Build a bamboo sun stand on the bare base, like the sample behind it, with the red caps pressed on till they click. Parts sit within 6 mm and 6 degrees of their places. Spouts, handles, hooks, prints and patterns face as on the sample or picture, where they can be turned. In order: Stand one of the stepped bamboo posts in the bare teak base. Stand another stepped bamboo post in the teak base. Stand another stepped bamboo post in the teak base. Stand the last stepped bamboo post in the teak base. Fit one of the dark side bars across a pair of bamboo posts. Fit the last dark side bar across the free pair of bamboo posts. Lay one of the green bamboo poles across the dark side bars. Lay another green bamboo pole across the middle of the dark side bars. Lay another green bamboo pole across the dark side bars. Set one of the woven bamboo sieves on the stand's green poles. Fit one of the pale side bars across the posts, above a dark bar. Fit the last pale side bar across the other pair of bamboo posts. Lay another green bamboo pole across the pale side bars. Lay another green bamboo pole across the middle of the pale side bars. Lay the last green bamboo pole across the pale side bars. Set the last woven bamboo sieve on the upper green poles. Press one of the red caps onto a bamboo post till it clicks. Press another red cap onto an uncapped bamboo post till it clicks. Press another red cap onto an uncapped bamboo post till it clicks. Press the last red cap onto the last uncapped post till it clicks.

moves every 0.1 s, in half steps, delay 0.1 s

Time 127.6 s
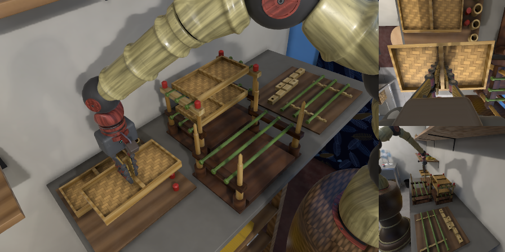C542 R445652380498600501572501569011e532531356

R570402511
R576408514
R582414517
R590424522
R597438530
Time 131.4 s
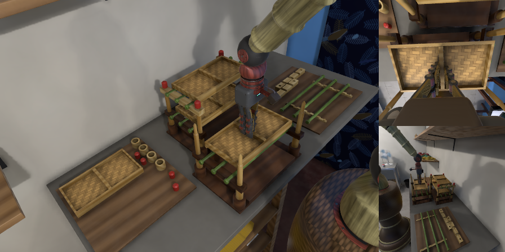C542 R535659419500600500575500566011e580515360

R503524500
R503518500501500501510
R500508500501500501509
hold
R501496499
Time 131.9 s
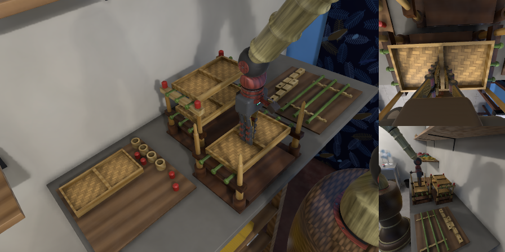C542 R535665419499600501575500566011e577517364

hold
hold
R503498500
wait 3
R503478500500500500505
R504458502
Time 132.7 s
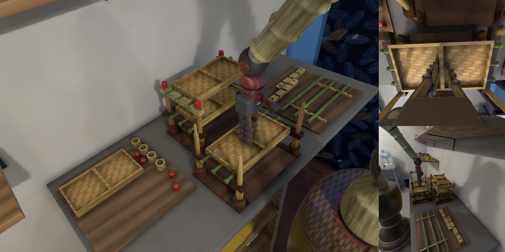C542 R535665419499600501575500566020e577517364

R510438505500504500500
R519436512500510500512
R539448532500520500500
R557468551499528499500
R572490567499536499500
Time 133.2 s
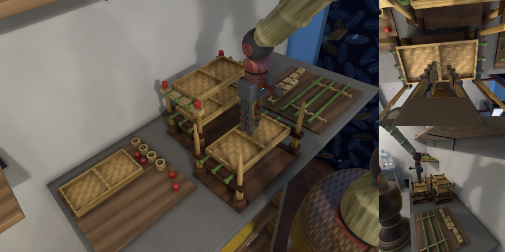C542 R538653422499600502579500561032e583514358

R576502577500540500500
R578510580500542500500
R577514581501542499500
R571518584501542499500
R567520585501542499500
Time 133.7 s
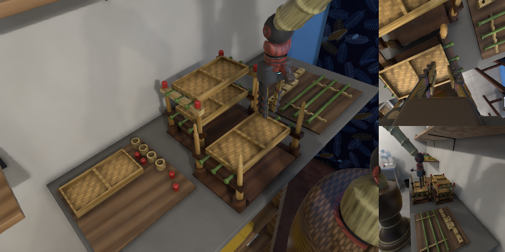C542 R556653441499600501595501532032e586515367

R561524588501542499500
R555526591501542499500
R550528593501542499500
R545528598501542499500
R541530599501542499500
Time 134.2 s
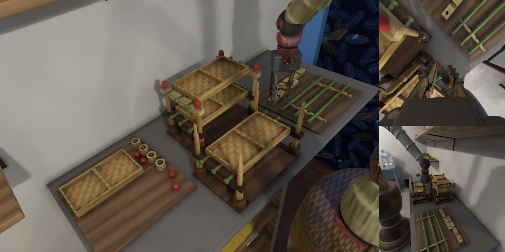C542 R570659463499600500600501496032e587522386

R538532599503542497500
R537534597503542497500
R534534597501540499500
R531534597503542500500
R530536598503542500500
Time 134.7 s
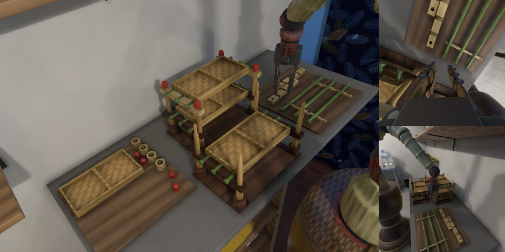C542 R580668488499600500592500461032e589534406

R528540597504542499500
R526544594501540499500
R522550581501536499500
R518552563503530500500
R509548536504518499500
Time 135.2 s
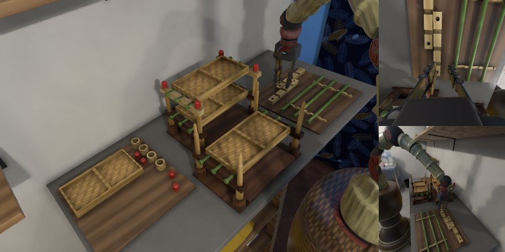C542 R587678512500600499573500432032e592552425

R502538511504508499500
R499522499
hold
hold
hold
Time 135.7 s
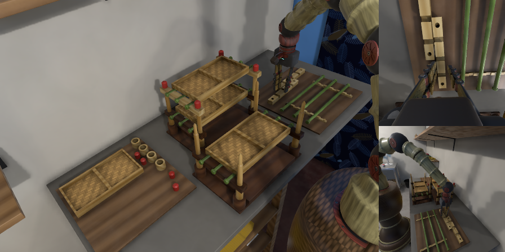C542 R588687517500600501567501426032e593559429

hold
hold
R497496497
R496496496
hold
hold
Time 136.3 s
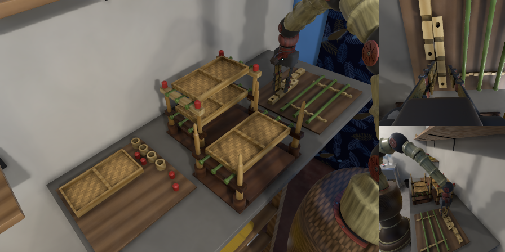C542 R588687517500600501567501426032e592559429

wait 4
R500504497500498500500
R499512499500494500500
R499518499
R499518499
R499514499
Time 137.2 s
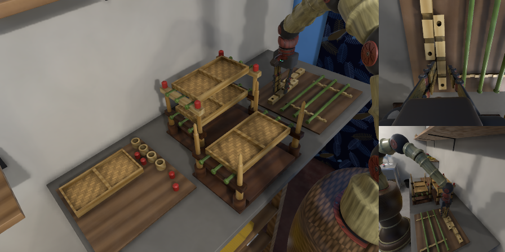C542 R588689518500600501569501428032e592560430

R500510497
R500504497
hold
hold
R500496497500500500480
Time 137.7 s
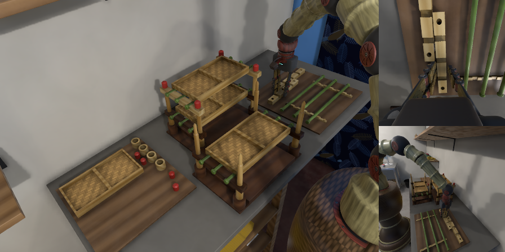C542 R588692518500600501569501428032e592562431

hold
hold
hold
hold
hold
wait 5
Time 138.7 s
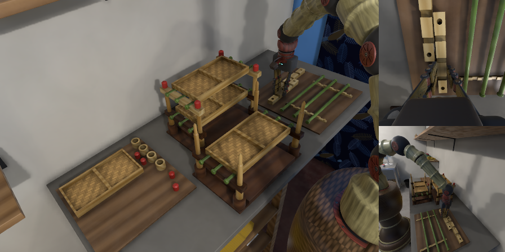C542 R588692518500600501569501428025e592562431

hold
R500492497
R499476496
R499454496
R498430489500496500500
